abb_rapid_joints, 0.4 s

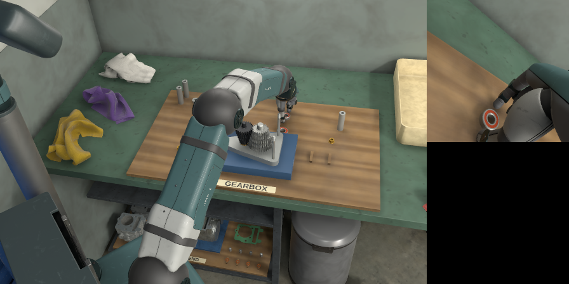R joints -29 47 71 25 0, 686 358 27, 1 0 -100, 88 48 1, 23, tips 15 20 124, 15 73 125, 7 44 75. Torso joints 479. Base. Camera -69 -478 930, 37 64 -67, 83 -55 -7
MoveAbsJ [-28.6,47.1,70.7,24.8,0.0], vmax, fine, tool0;
g_MoveTo 23.2;
Set_thumb [15.2,20.2,124.2];
Set_index [15.1,73.1,125.4];
Set_middle [6.6,43.6,74.5];
Set_torso [478.6];
Set_base [0.0,0.0,0.0];

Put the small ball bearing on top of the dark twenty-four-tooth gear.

MoveAbsJ [-28.5,47.2,70.7,24.7,-0.1], vmax, fine, tool0;
g_MoveTo 15.6;
Set_thumb [15.2,25.5,124.2];
Set_index [15.1,68.2,125.4];
Set_middle [6.8,43.7,74.2];
Set_base [0.1,0.0,0.0];
